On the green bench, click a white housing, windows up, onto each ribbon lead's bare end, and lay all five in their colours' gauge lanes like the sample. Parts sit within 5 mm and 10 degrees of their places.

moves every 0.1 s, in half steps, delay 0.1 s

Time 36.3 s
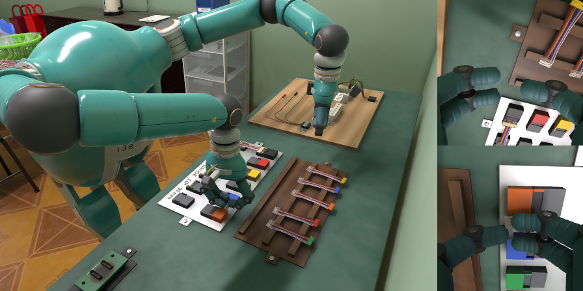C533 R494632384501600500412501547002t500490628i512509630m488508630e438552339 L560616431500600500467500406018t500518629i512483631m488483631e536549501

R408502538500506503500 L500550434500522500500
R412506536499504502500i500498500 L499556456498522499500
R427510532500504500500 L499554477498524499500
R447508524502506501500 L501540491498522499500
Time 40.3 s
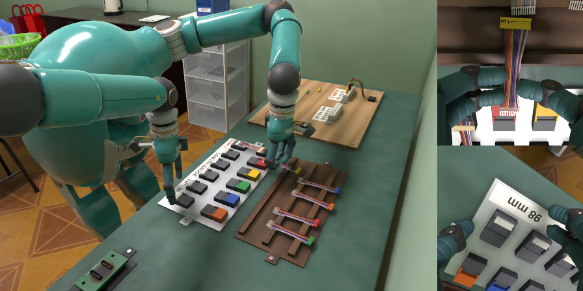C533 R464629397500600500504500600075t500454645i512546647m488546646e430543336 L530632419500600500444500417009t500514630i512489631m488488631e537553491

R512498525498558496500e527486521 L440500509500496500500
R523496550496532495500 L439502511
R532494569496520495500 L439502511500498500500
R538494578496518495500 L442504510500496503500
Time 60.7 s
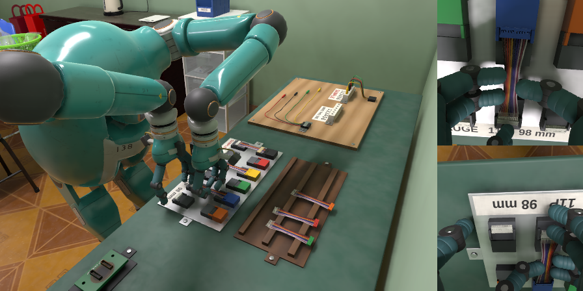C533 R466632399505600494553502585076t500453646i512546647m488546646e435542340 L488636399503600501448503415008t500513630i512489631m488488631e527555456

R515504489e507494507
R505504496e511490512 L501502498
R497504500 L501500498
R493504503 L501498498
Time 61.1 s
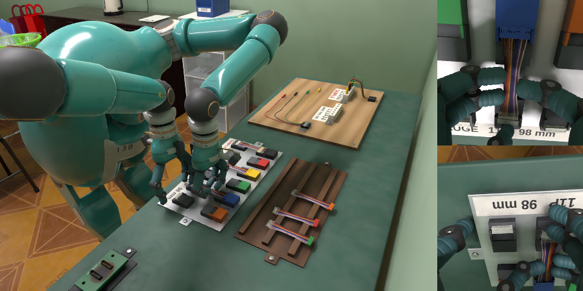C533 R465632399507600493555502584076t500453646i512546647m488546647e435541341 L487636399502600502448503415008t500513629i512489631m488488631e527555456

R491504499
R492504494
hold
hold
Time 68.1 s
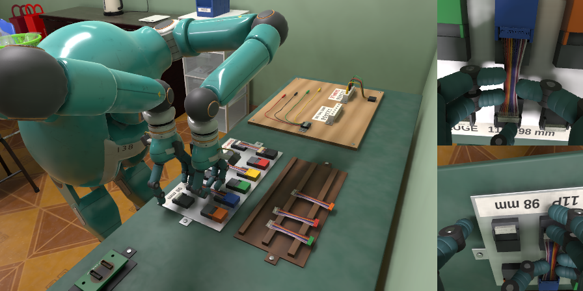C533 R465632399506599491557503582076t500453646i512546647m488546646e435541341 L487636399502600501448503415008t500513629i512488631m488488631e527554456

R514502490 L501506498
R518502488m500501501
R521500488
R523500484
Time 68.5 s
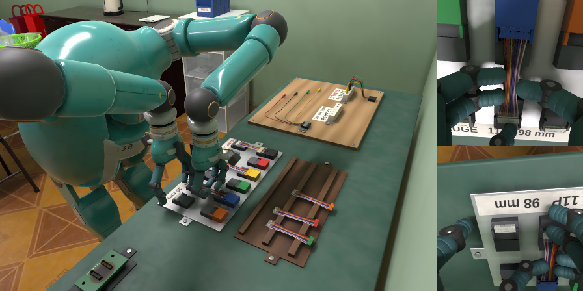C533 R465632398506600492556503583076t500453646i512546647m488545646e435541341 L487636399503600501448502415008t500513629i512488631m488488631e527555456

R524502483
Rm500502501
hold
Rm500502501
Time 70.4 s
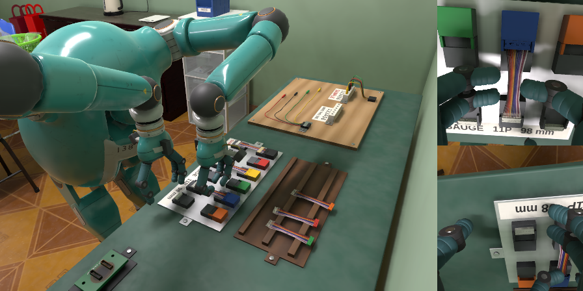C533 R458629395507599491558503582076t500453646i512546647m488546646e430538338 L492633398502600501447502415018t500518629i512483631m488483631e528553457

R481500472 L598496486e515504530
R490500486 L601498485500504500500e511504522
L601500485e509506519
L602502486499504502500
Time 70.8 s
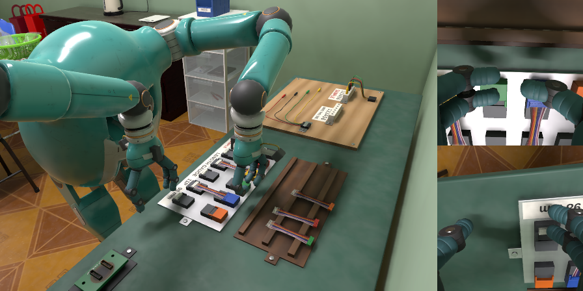C533 R455629390507599491558503582076t500453646i512546647m488546646e422538334 L513631395501600501445501417018t500518629i512483631m488483631e531554464

R500500500 L601500485
L598502486500504500500
L594506485
L577508488498504499500
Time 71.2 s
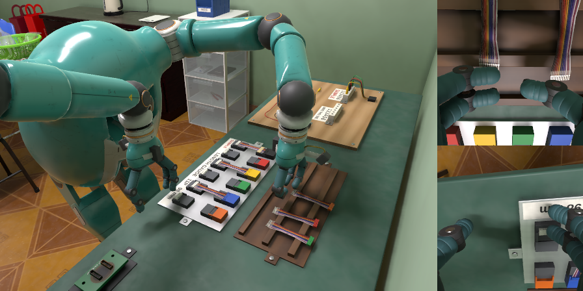C533 R455629390507599491558504582076t500453646i512546647m488546646e422538334 L536632392500600501443501418018t500518629i512483631m488483631e532558465

L557510491
L531506495498502499500
hold
L500500500
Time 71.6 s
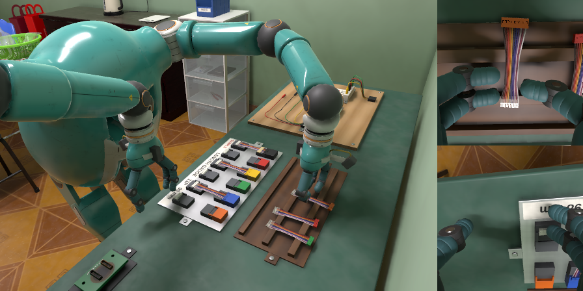C533 R455629390507599491558504582076t500453646i512546647m488546646e422538334 L546634391500600500441500419018t500518629i512483631m488483631e532561463

hold
hold
L500506500
L500514500
L500516500
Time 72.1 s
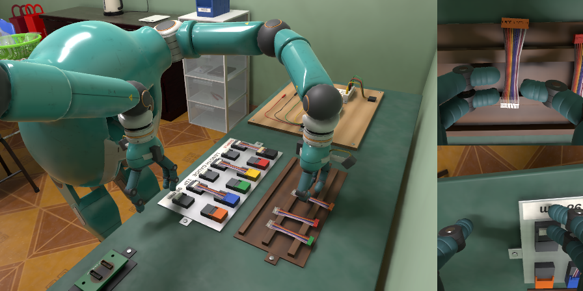C533 R455629390507599491558504582076t500453646i512546647m488546646e422538334 L546634391500600500441500419018t500518629i512483631m488483631e532562463

L500512500
L500508500
L500506500
hold
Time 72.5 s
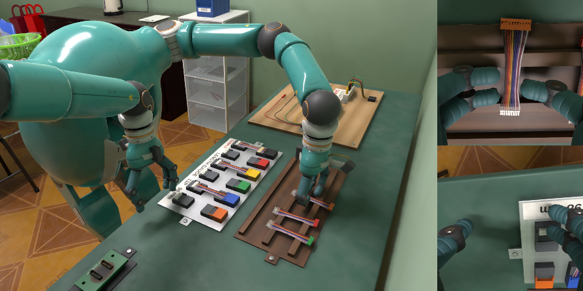C533 R455629390507599491558504582076t500453646i512546647m488546646e422538334 L546637391500600500441500419018t500518629i512483631m488483631e532563463

hold
Lt500494500i500505500m500505500
hold
Lm500505500
Lt500496500i500505500m500506500
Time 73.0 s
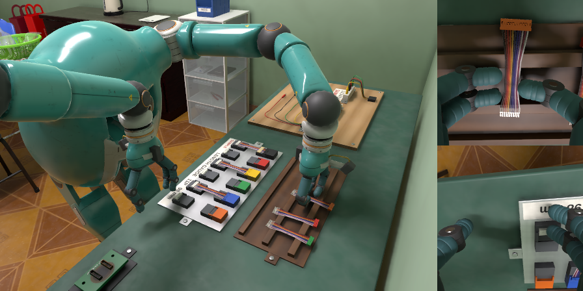C533 R455629390507599491558504582076t500453646i512546647m488546646e422538334 L546637391500600500441500419011t500514630i512486630m488486631e532563463

Lt500502499i500501500m500501499
Lt500499498i500501499m500502498
Lt500498497i500502498m500502497
Lm500502499
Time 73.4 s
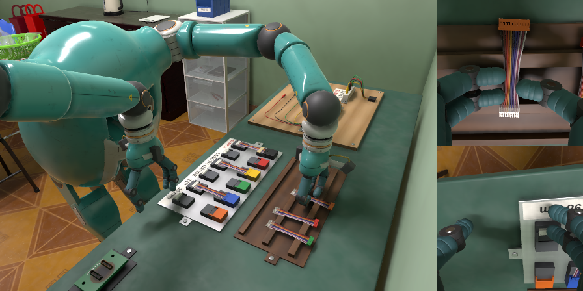C533 R455629390507599491558504582076t500453646i512546647m488546646e422538334 L546637391500600500441500419009t500514629i512488631m488488631e532563463

L500496500t500497498
L500488500t500497499
L487482501
L464478499
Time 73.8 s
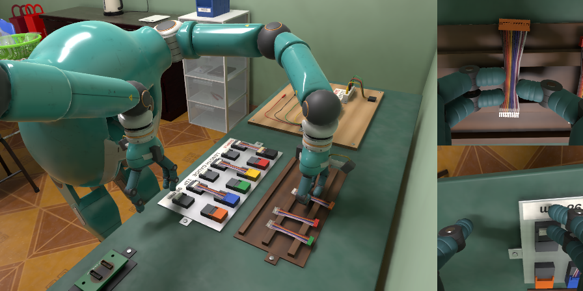C533 R455629390507599491558504582076t500453646i512546647m488546646e422538334 L546636391500600500441500419009t500514629i512488630m488488631e532563463

L439482496500498500500
L417488496
L405494497502496501500
L400498496e490482486
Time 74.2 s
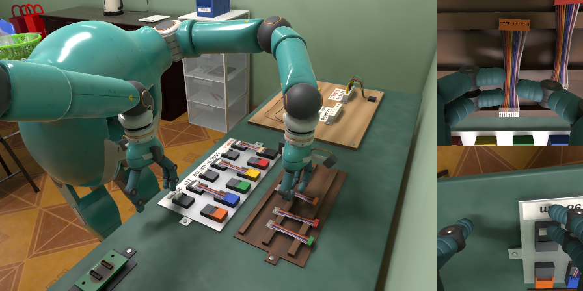C533 R455629390507599491558504582076t500453646i512546647m488546646e422538334 L533632390500600500442500419009t500514629i512488630m488488631e532559464

L400500496500498500500e488482479
L401500494500496500500e486488475
L405502497e483492471
L403500496499498502500
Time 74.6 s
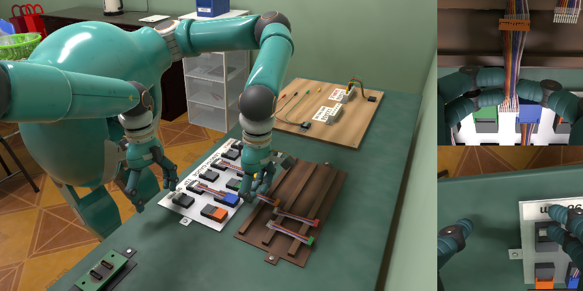C533 R455629390506599491558504582076t500453646i512546647m488546646e422539334 L512632389501600500444501417009t500514629i512488630m488488631e529556459

L402504497500496503500
L405504497
L415508496500498500500
L433510497500498500500
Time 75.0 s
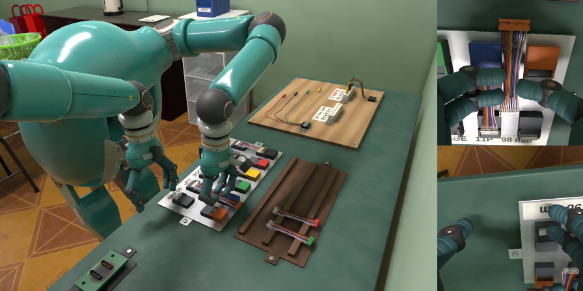C533 R455629390507599491558504582076t500453646i512546647m488546646e422538334 L490633388500600500446500416009t500514629i512488630m488488631e524555451

L460508499
L484504499
hold
L500500500
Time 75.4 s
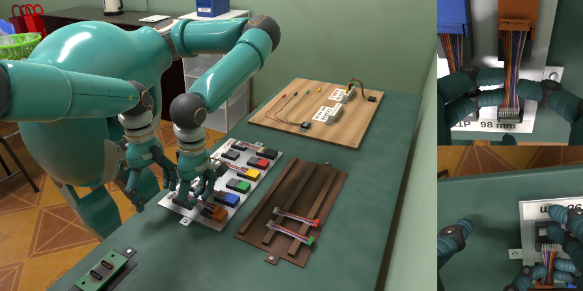C533 R455629390507599491558504582076t500453646i512546647m488546646e422538334 L480634388500600500447500415009t500514629i512488630m488488631e521555446

hold
R501502498 L496500502
R500504497 L490504503
R500508497 L489506505498502499500
R501512496
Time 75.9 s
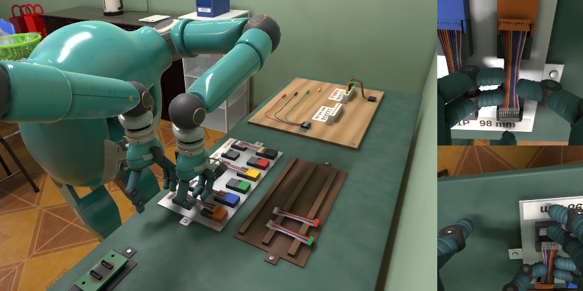C533 R455629389507599491558504582076t500453646i512546647m488546646e422539334 L479634388500600500447500415009t500514629i512488630m488488631e521555446

R501512496 L500504500
R501510498 L501504498
R501506498 L500504500t500498499i500501500m500501500
Lt500499500i500501500m500501500
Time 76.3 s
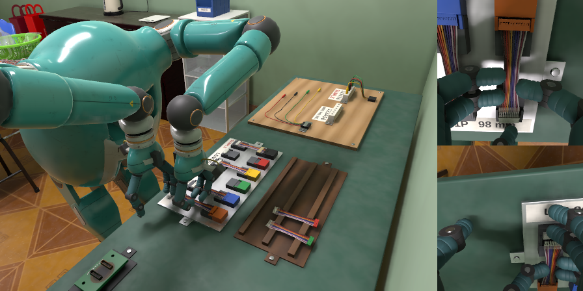C533 R455631389507599491558503582076t500453646i512546647m488546646e422541333 L478635388501600499446500416009t500514629i512488630m488488631e521556446

Lt500502500i500498500m500498500
Lt500503500i500497500m500497500
Lt500504500i500496500m500496500
hold
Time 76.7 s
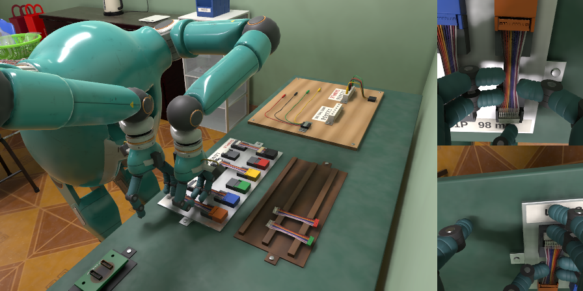C533 R455632389507599491558503582076t500453646i512546647m488546646e422541333 L478636388501600499446500416011t500515630i512487630m488487631e521556446

hold
hold
L504500498
L510502492502498501500
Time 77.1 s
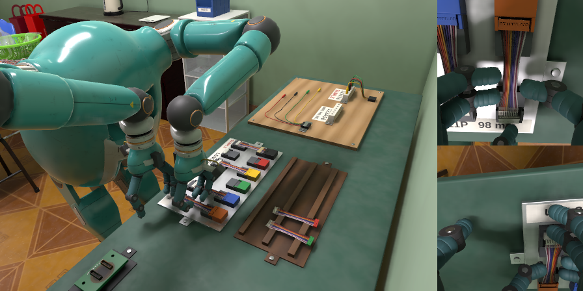C533 R455632389507599491558504582076t500453646i512546647m488546646e422541333 L478636388501600499446500416017t500518630i512484630m488484631e521556446

L512502494
L505504496
hold
hold
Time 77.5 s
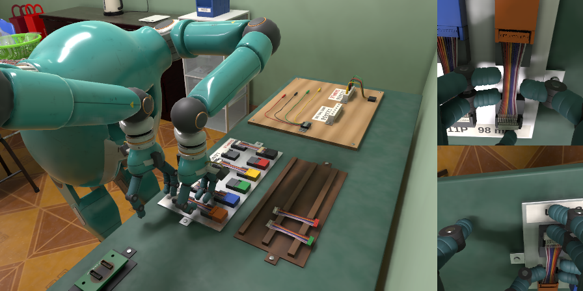C533 R455632389507599491558504582076t500453646i512546647m488546646e422541333 L480636387500600500447500415017t500518630i512484630m488484631e521557446

Lt500494500i500504500m500505500
Li500505500
Lt500494500m500505500
Lt500496500i500505500m500505500
Lt500500499i500501499m500501499
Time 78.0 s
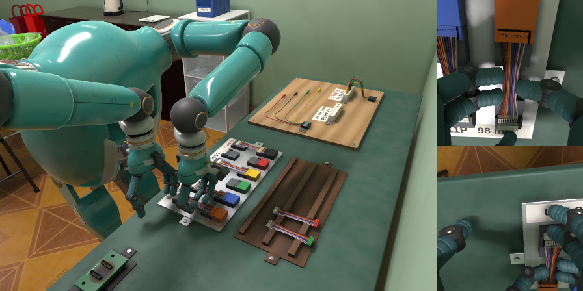C533 R455632389507599491558504582076t500453646i512546647m488546646e422541333 L480636387500600500447500415009t500513630i512487631m488487631e521557446

Lt500499498i500502498m500503498
Lt500498497i500502498
L500500500498500499500t500496498i500503499m500503499
L500498500
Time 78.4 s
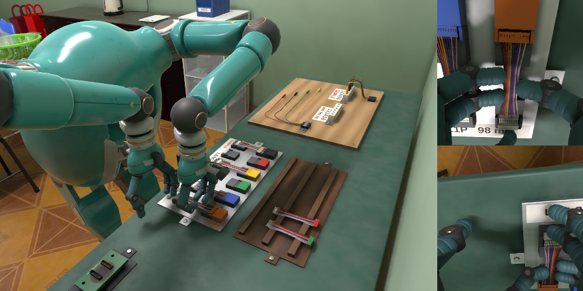C533 R455632389507599491558504582076t500453646i512546647m488546646e422541333 L480636387500600500447500415008t500514629i512488630m488488631e521557446

L500498500500500497500t500497498
hold
L500500500500500500500
hold
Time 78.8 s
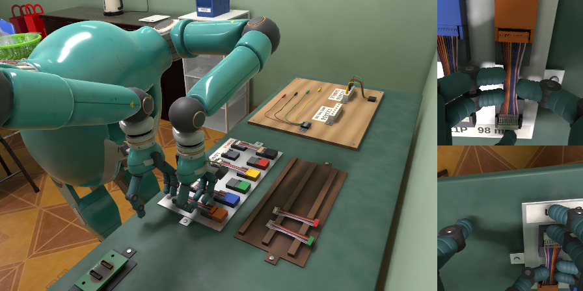C533 R455632389507599491558504582076t500453646i512546647m488546646e422541333 L480636387501600499447500415008t500513629i512488631m488488631e520556446

hold
R501500498 L500500500501500498500
R505502496
R506502495 L500500500503502500500
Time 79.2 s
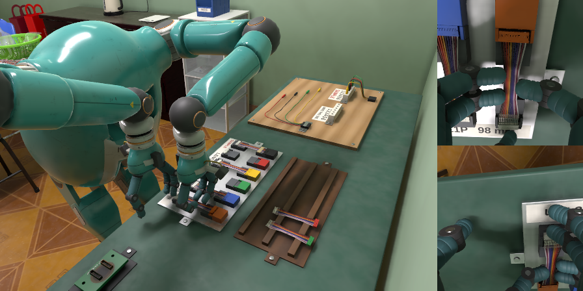C533 R455632389507599491558504582076t500453646i512546647m488546646e422541333 L480636387502600500447501415008t500513629i512488631m488488631e520556446

R506502495
R509504494 L500500500500500500500
R512504494
R515504493 L497502500
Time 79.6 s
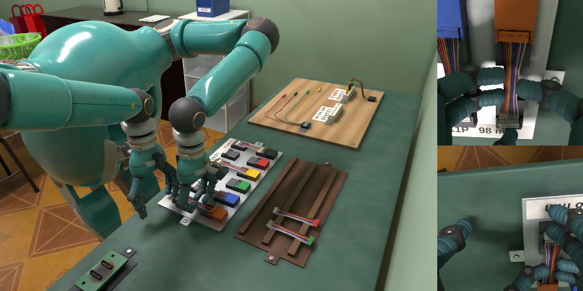C533 R456632388507599492557503582076t500453646i512546647m488546646e421541333 L481636387502600500447501415008t500513629i512488631m488488631e520556445

R517504493m500501501 L497504500
R520504489
R522502486m500503502 L497504500
R524502483
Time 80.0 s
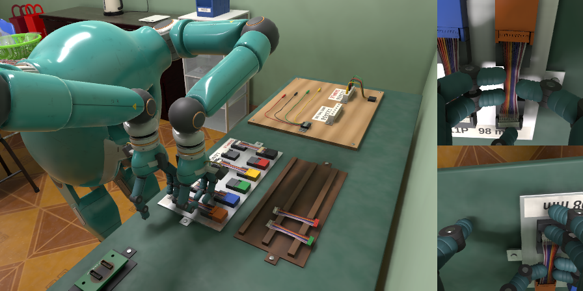C533 R457632388506600493556503583075t500453646i512546647m488543646e421541333 L480636387502600500447501415008t500513629i512488631m488488631e520556445

R527502482m500504502
R530502482m500505501
R529502483
R527502482m500506501
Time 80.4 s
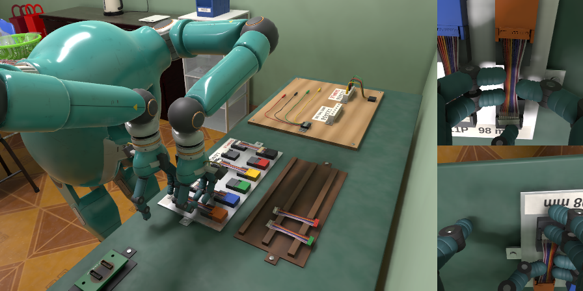C533 R458632387505600493554503584075t500453646i512546647m488543647e421541332 L480636387502600500447501415008t500513629i512488631m488488631e520556445

R526502484
Rm500507501
hold
hold
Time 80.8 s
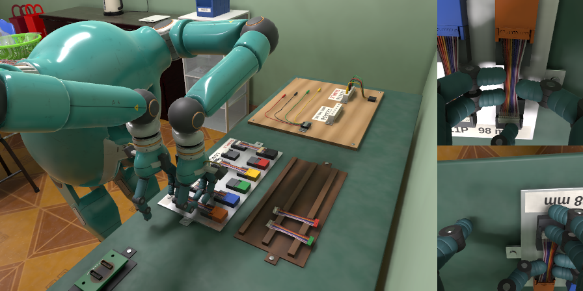C533 R459632387505600493554503584075t500453646i512546647m488544647e421541332 L480636387502600500447501415008t500513629i512488631m488488631e520556445

R513502492m500507501 Lt500497499i500503498
R503502500m500508501 L500500500
R497502505
R491502509m500508500e510494507
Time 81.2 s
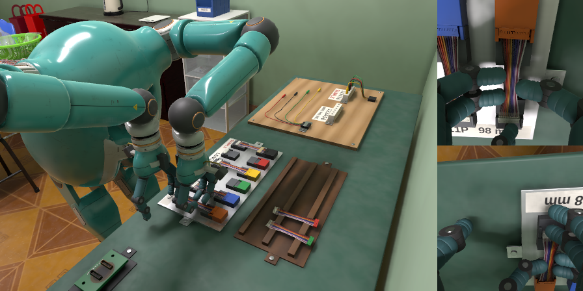C533 R458631387506599492555503583076t500453646i512546647m488545647e421541332 L480636387502600501447501415008t500513629i512488631m488488631e520556445

R493502507e510494507 L501498498e497492498
Rm500503499
Rm500500499
Rm500496500
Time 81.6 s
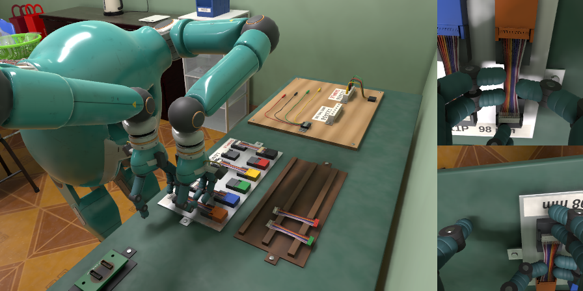C533 R457631388507599491557503582079t500453646i512546647m488552647e422540333 L480636387502600501447501415008t500513630i512488631m488489631e520555445

Rm500494500
Rm500493500
Rm500494500
R504502498m500496500
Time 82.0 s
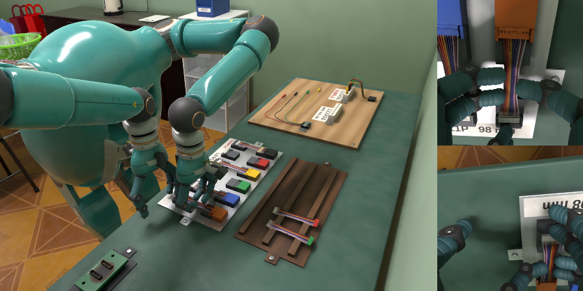C533 R457632388507599491558503582077t500453646i512546647m488548647e422541333 L480636387502600501447501415008t500513630i512488631m488489631e520555445

R508502496m500497500
R509502494
R510502492 L501502498
R510502492 L501504498
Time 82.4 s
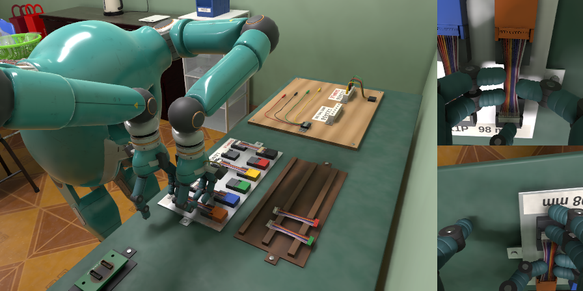C533 R458632388507599491557503582075t500453646i512546647m488544646e422541333 L480636387502600500447501415008t500513630i512488631m488489631e520555445

R514502490m500500501 L500504500
R518502488 L500504500
R520502485m500501501
R523502484
